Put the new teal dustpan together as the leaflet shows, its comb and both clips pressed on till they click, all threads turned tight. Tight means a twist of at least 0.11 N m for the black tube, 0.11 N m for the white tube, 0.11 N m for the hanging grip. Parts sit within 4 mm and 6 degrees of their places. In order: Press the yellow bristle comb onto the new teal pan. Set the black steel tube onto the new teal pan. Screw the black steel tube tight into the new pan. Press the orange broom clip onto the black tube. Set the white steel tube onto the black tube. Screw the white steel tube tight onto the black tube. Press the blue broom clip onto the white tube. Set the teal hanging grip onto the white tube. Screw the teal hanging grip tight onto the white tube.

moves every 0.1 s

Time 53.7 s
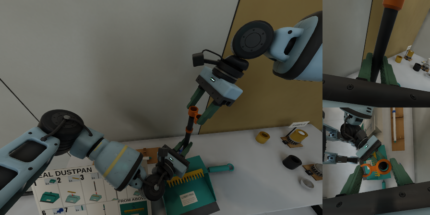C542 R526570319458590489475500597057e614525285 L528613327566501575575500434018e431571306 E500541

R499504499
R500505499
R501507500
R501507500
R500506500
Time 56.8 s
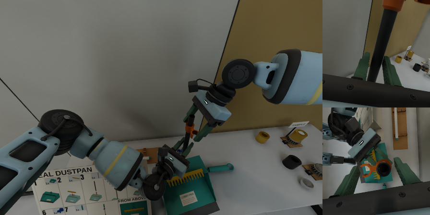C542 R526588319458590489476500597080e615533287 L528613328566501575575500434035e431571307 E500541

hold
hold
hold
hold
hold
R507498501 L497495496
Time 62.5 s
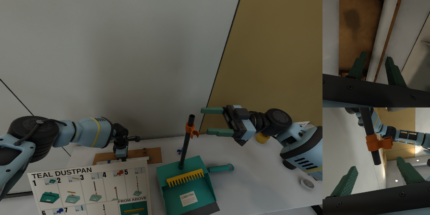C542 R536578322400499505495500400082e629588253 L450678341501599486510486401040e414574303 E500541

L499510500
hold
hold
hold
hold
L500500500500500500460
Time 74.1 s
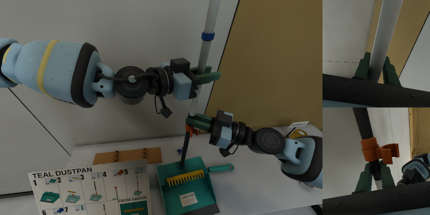C542 R523578325410500544456499410018e633580254 L534538329594501535465500594026e410520301 E500541

L468499488
L484499484
L501500482
L518501491
R501500501500501500500 L528501503
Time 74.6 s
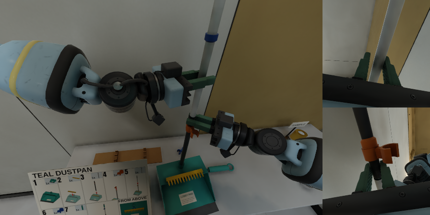C542 R523577324410500544456500410018e633581253 L532538324593500536464500593026e405518298 E500541

L534501508e533498512
L532501510e532498510
L518501514
L500500517
L483500509
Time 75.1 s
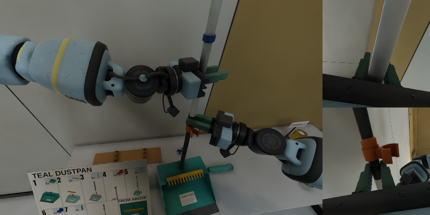C542 R523578325411500545455499411018e633580254 L540538331594501534466500594026e415520302 E500541

L472500497
L466500491
L468499489e469498486
R501500498500500500500 L483499485
L500499482
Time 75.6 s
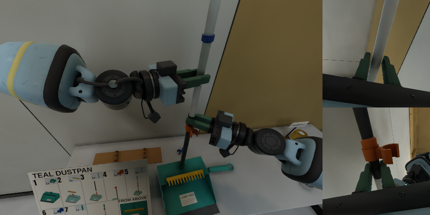C542 R523578325411500545455500411018e634580254 L528538324594501535465500594025e403519297 E500541

L518500490
R501500501500501500500 L529500503
L534501508
L532501510e531500511
L518501514e517503507
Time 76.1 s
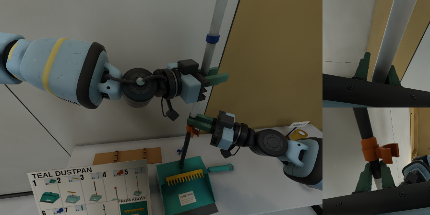C542 R523577324411500546454500411018e634579253 L541538328594501535465500594026e414517301 E500541

L501500516
L484499509
R499499500500500500500 L472500497
L466500491
L468500488
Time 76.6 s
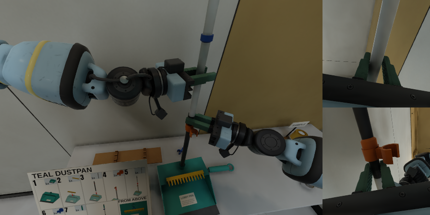C542 R523577325411500546454499411018e634578255 L531538328594501535465500594026e407520300 E500541

L483500484e483494490
L500500482
R501501499500501500500 L518500491
L528500503
L534501508e533498512
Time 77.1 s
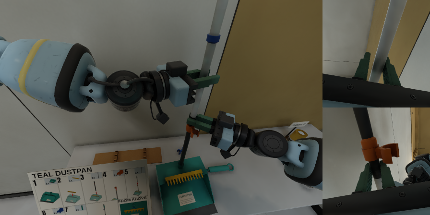C542 R523577324411499546454499411018e634578253 L535538325593501536464500593026e408517299 E500541

R498502502 L533501510
L520501514
L502501517
L483500510
L471499498
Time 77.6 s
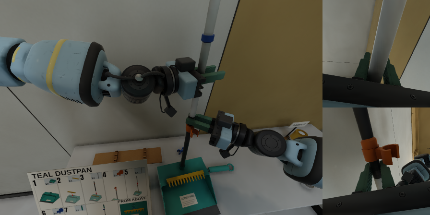C542 R523577325412500547453499412018e634577254 L538538330594501535465500594026e413520302 E500541

L467499490e468499487
L469500489500498500500e472495486
L483499490500489500500e497474487
L497500493500480500500e525459491
L503501496500484501500
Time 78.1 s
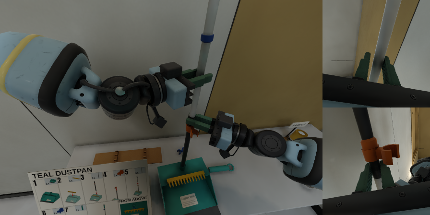C542 R523577324411499546454499411018e634578254 L529537325588500548452500588025e409511296 E500541

L501503499500493501500
hold
hold
hold
hold
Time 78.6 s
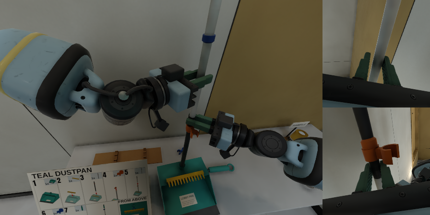C542 R523577324411500546454499411018e634578254 L529538325584501554446500584025e412508295 E500541

L502500499
hold
hold
hold
hold
L500500500500500500494
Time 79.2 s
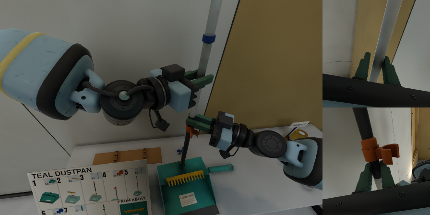C542 R523577324411500547453500411018e634578254 L529538325584501554446500584025e412508295 E500541

hold
L500500499500501500494
hold
L501500499500501500494
L501500499500503500500
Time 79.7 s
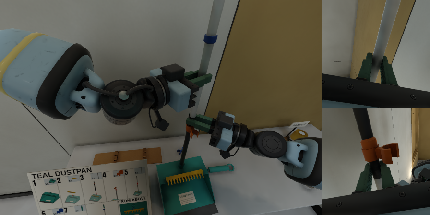C542 R523577324412500547453500412018e634577254 L529538325585500553447500585018e411508295 E500541

L501500498500508500500
L501500498499513500500
L501500498499516499500
L501499497500518499500
L501499496500518499500
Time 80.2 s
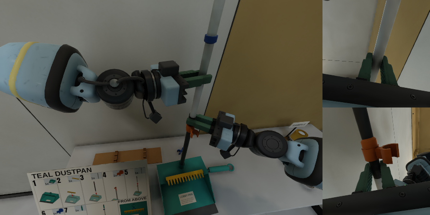C542 R523577324412500547453500412018e634577254 L529538324595501533467500595018e403520298 E500541

L501499497500516499500
L501499497500514499500
L501499498499512500500
L500500498499507500500
L500499499500503499500
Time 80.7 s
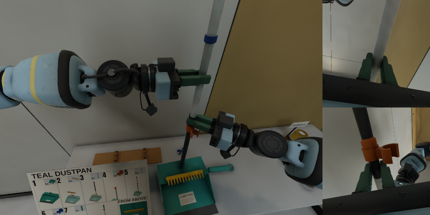C542 R523577324412500547453500412018e635577254 L529538323599501512488500599018e400537301 E500541

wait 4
R499500500 L500499499
hold
L500498499
hold
R499500500500500500500
hold
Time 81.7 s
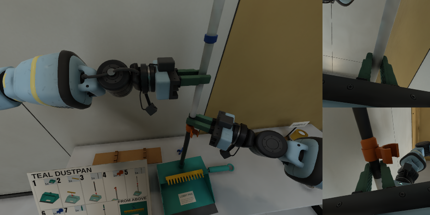C542 R523577324412500547453500412018e634577254 L529538323599501511489499599018e399538301 E500541

R499501500500500500540
R500501500500500500540 L500499500
R500500500500500500540
R500499500500500500540
R500499500500500500531
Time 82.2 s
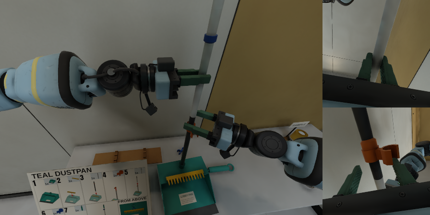C542 R523577324412500547453500412071e634577254 L529538323599501511489499599018e399539301 E500541

hold
R500500500
hold
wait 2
R506500496
R517500491
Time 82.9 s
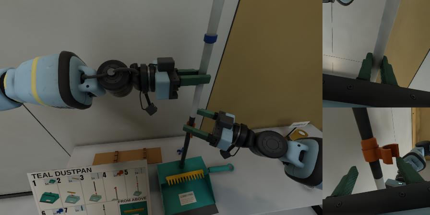C542 R524577324412500547453500412081e635577253 L529538323599501511489499599018e400539301 E500541

R526501487500500499500e509507465
R530500485502500497500e511500463
R531500484504500496500e510495463
R530502485504500495500e510491465
R523500491510500489500
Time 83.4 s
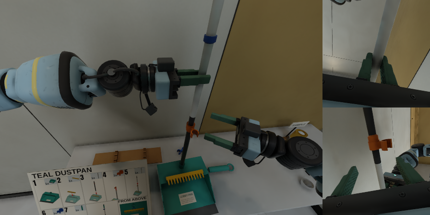C542 R539578316412503547453506412081e640577233 L529538324599501511489500599018e399539301 E500541

R515501499515500482500
R503504508516499481500
R493510515514498484500e496503519
R488514519513498486500e491515523
R488520521515498484500e489517524
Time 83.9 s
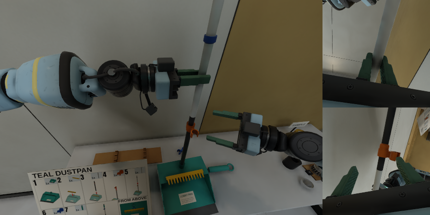C542 R540582321414518548463542417081e640573239 L529538324599501511489499599018e400540301 E500541

R490526523517497481500
R492530524519495479500
R493531524519493479500
R494531522518492479500
R495531521518491479500
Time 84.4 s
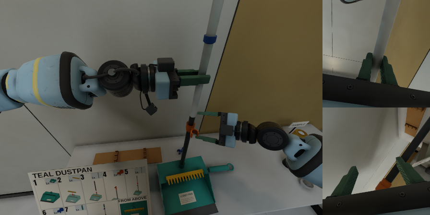C542 R535597333418534547494576436081e632584251 L529538324599501511489499599018e400540301 E500541

R496531520518490479500
R496531519517489479500
R497531518516488479500
R497530517515488479500
R497530515515488478500
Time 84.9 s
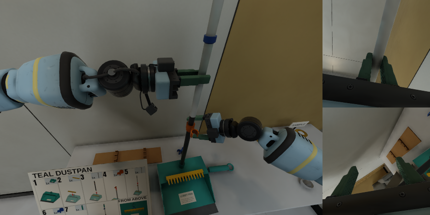C542 R534614344426551543538586465081e624589261 L529538324599501511489499599018e400540301 E500541

R498531514515487478500
R499532513514487478500
R499531512513488477500
R499531511512488477500
R500532510510487477500
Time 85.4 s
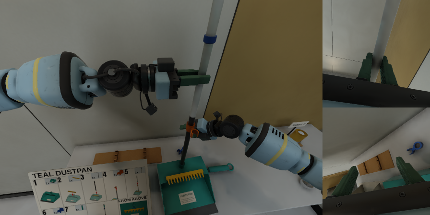C542 R533631351441569542576565499081e617591271 L529538324599501511489499599018e400540301 E500541

R501535509509487476500
R501535509508487475500
R501538507506486475500e480497522
R501539506503486475500
R502539505500487476500
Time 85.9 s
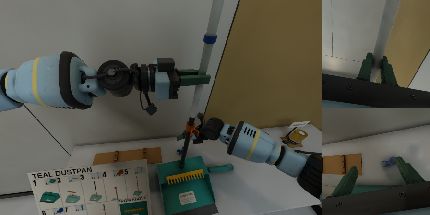C542 R534651355467586539593524527081e606590281 L529538324599501511489500599018e399539301 E500541

R502537504498488478500
R502532501496491483500
R501523500496495489500
R501513500497497494500
hold
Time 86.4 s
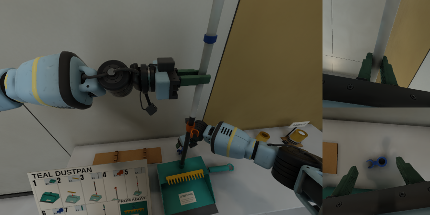C542 R535666356486594530591501541081e594591288 L529538324599501511489499599018e400539301 E500541

hold
hold
hold
R499507499
R498515499500501500500
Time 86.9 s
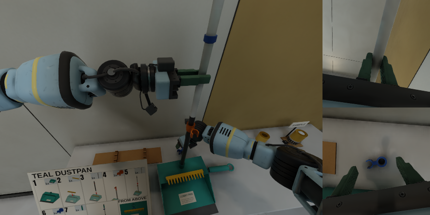C542 R535668356486595529591501541081e593592288 L529538324599501511489499599018e399539301 E500541

R497523499
R498527499501502499500
R498527499
R499524499
R500517500
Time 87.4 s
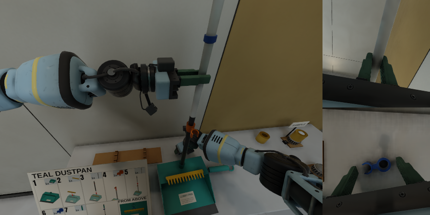C542 R534681356488595530592499539081e587597287 L529538324599501511489499599018e400539301 E500541

R500512500
R500506500
hold
hold
R500500500500500500460
R500500500500500500460
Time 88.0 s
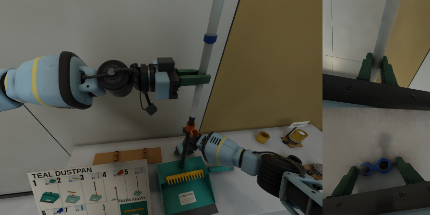C542 R534683356488594530592499539075e585599286 L529538324599501511489499599018e399539301 E500541

R500500500500500500460
R500499500500500500460
R500499500500500500490
R500500500500500500490
R500500500500500500490
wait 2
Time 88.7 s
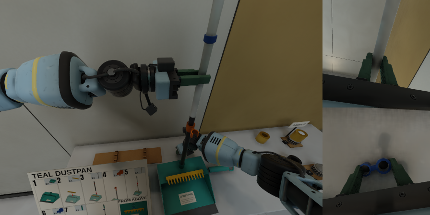C542 R534683356488594530592499539057e585599286 L529538324599501511489499599018e399539301 E500541

hold
hold
R500486500
R500471500
R500453502503500502500
R499443501506498504500
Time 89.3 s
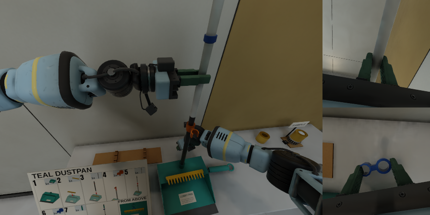C542 R534668356486593534592500539057e591595287 L529538324599501511489499599018e400539301 E500541

R498437503513495509500
R497438503519493514500
R497438503522492517500
R497438502522492518500
R498436500521491519500
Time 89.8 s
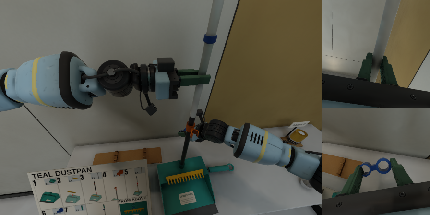C542 R532635357458569559585507552057e612587278 L529538324599501511489499599018e399539301 E500541

R498434498520490519500
R498432496519488520500
R498433495518488519500
R499444495514489516500
R499457496509490512500
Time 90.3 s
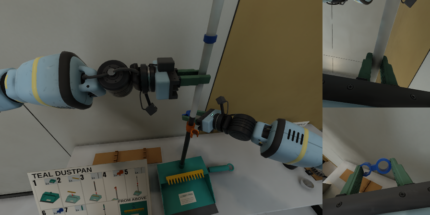C542 R531604355431534564571512570057e626577269 L529538324599501511489499599018e399539301 E500541

R500464496507491509500
R500465496507492508500
R500468495506493507500
R501470495505493505500e503458506
R501471495505493505500e502465503
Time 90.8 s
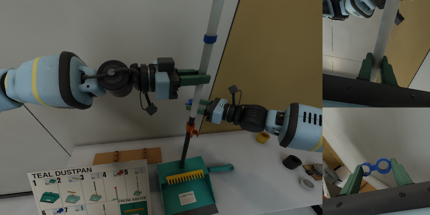C542 R532584352418515555557512581057e630556271 L529538324599501511489499599018e399539301 E500541

R501471495505492505500e501473501
R501464494506490505500e500473500
R502450490507486505500
R502439487509483503500
R503436486510482500500
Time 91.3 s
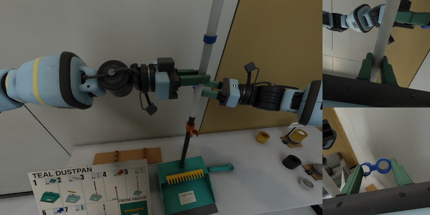C542 R533559348406502535535504594057e630538271 L529538324599501511489499599018e399540301 E500541

R504436485510482497500e494459496
R505437485509483493500e493461495
R505438485509484490500
R505439484509485487500e490466494
R505440484508487483500e486463494
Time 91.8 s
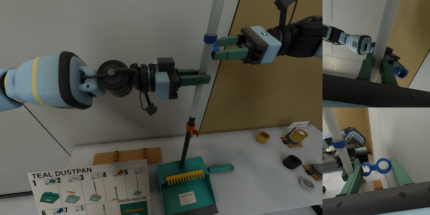C542 R536525339402516507504484599057e626518268 L529538324599501511489499599018e399539301 E500541

R506442485507490480500e482463497
R506443485506492478500e477463499
R505443485505493475500e470462501
R503444483504495473500e463461502
R501446482502498472500e454459503
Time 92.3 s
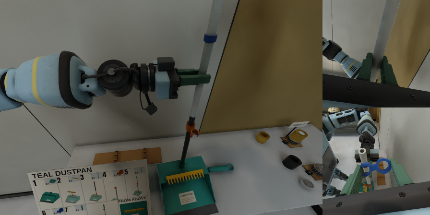C542 R539495331419558498483479596057e612497267 L529538324599501511489499599018e399539301 E500541

R494456480499500472500
R482470475498501471500
R474494476497502472500e454475498
R473520482496503474500
R479532490496504479500
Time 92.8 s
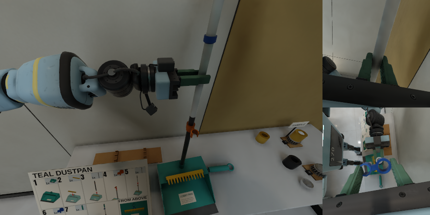C541 R530488321454589497480493598057e588481268 L529538324599501511489499599018e400540301 E500541

R487529494497503485500
R492518496498502491500
R496508498
hold
hold
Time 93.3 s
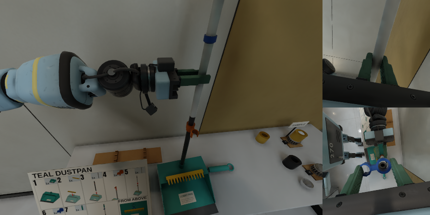C542 R526497319468595495483500599057e584480267 L529538324599501511489499599018e400540301 E500541

hold
R502504500
R503507499
R504506499e508504503
R503504499e507505504
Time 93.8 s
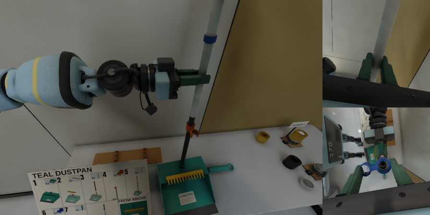C542 R527499319468594495483500599057e586481268 L529538324599501511489499599018e399539301 E500541

R502505500e506504503
R502507500
R501506499
R501507500
hold
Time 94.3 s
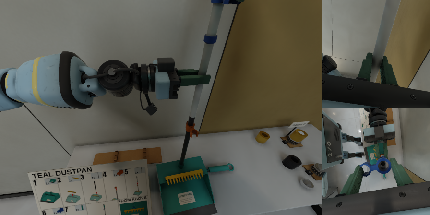C542 R528502319468594495483500599057e589483268 L529538324599501511489499599018e400539301 E500541

hold
hold
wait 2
R500508500
R499517500
R500522500
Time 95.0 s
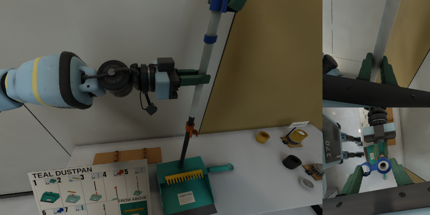C542 R527506319468595495483500599057e591484269 L529538324599501511489499599018e400540301 E500541

R500523499e514511506
R500520499e512511507
R500516500
R500512500
R500511499
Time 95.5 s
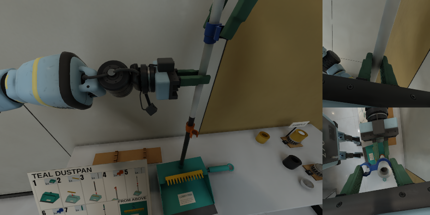C542 R527515319467594495483499599057e597488270 L529538324599501511489500599018e399540301 E500541

R501513499
R501516500
R502518500
R501519500
hold
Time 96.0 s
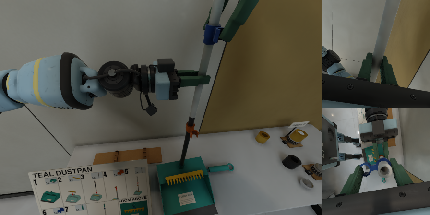C541 R527515319466594496483498599057e598488271 L529538324599501511489499599018e400540301 E500541

hold
R502514500
R502509500
R501505500
R501502500
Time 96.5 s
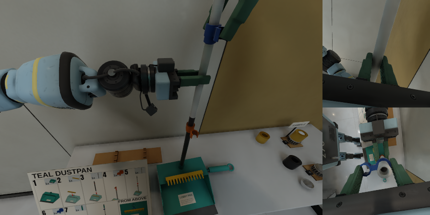C542 R527515319467594495483500599057e597488271 L529538324599501511489500599018e400540301 E500541

hold
R501502499
hold
hold
hold
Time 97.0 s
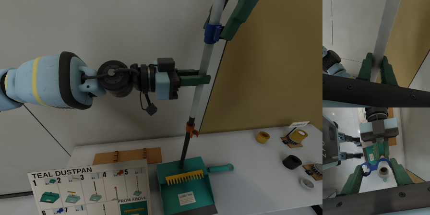C542 R527515319467594495483500599057e597488271 L529538324599501511489499599018e400539301 E500541

hold
R501503500500500499523 L500499500499500500540
L499499500499500500540
L499500500499500500540
L500503500499500500530
hold
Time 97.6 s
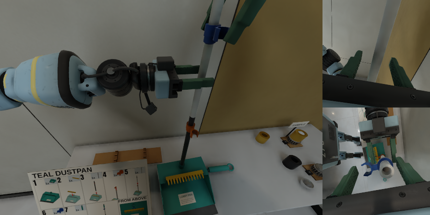C542 R528516319468594495483500599080e597488271 L529537324599501511489500599065e399539301 E500541

hold
hold
hold
R504499501 L496500499
R515495502 L485500498
R528493504500501500500e513502492 L472496497500501500500
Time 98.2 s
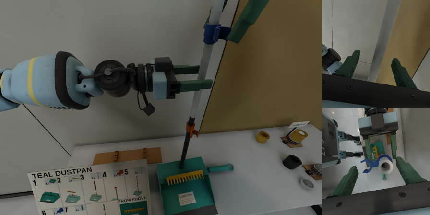C542 R530515319468595495483500599080e598489270 L526537323599501511489500599066e397540300 E500541

R543498506501503501500e525507488 L462484497500503500500e470514482
R550511507501505502500e535516487 L461470498500506500500e474512483
R544532508501507503500e541527492 L474455501500508500500e489500492
R534551508501507502500e540536497 L489446504500509499500
R526558507501506500500e533533496 L500445505500508499500
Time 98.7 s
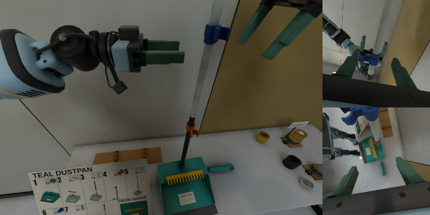C541 R552526322464593500493497600080e616500265 L511519323600500500500500600066e388541295 E500541

R521561506501504499500e525526494 L507454504499506499500
R517561504502502497500 L512468502500504499500
R515561503502500496500 L513483500500503500500
R514563504501499495500 L509495500
R513564504500498494500e508519504 L503499501
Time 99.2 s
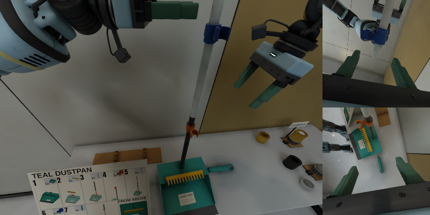C542 R561560324469595503496495600080e627513264 L516504324600500492508501600066e396534299 E500541

R512563503500497494500e504516506
R511562502501497494500
R511564502501498494500e505527510
R511564502501498495500
R510564503501499495500e503531511
